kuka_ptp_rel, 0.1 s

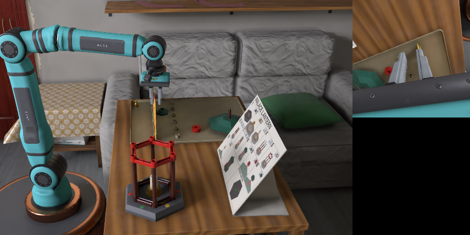R joints -7 -9 103 0 85 -90, 560 62 233, 0 -1 -100, -99 -13 0, 20. Base. Camera 944 -1379 931, -18 87 -46, 98 21 0

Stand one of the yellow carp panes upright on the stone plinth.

PTP_REL {A1 -2.29, A2 -0.20, A3 0.51, A4 -0.03, A5 -0.32, A6 -0.06}
